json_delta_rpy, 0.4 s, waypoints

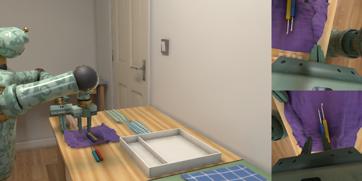R 475 -20 51, -1 4 -100, 100 10 -1, 32. L 398 108 27, 0 -45 -89, -100 0 0, 2. Base. Camera 189 -1307 521, 39 90 -21, 92 -40 -1

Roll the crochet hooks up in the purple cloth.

{"right": {"position": {"x": 30.7, "y": 2.7, "z": -7.8}, "rotation": {"roll": -2.2, "pitch": -0.5, "yaw": 2.5}}, "left": {"position": {"x": 0.0, "y": 0.1, "z": 0.0}, "grip": 0.04}, "base": {"forward": 0.0, "left": 0.1, "turn_left": 0.0}}
